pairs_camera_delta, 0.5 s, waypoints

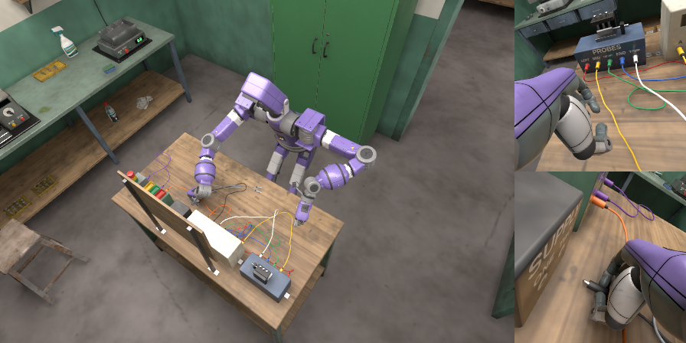R -373 184 1893, 0 65 76, -72 -53 45, 2, tips 18 33 107, 18 58 108, 7 44 74, -10 40 66. L 197 250 1634, -16 53 83, 21 -80 56, 9, tips 17 -30 107, 18 -64 108, 6 -44 74, -10 -41 66. Base. Camera 2427, -8 -58 -81

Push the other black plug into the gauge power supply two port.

R: position x=+0 y=-1 z=-1 grip=-2 thumb thumb_x=+2 thumb_y=+20 thumb_z=-11 index index_x=+4 index_y=-19 index_z=-12 middle middle_x=+0 middle_y=+0 middle_z=-4 ring ring_x=+0 ring_y=+0 ring_z=-4 | L: position x=+0 y=+0 z=+0 grip=-1 thumb thumb_x=+0 thumb_y=+0 thumb_z=+0 index index_x=+0 index_y=+0 index_z=+0 middle middle_x=+0 middle_y=+0 middle_z=+0 ring ring_x=+0 ring_y=+0 ring_z=+0
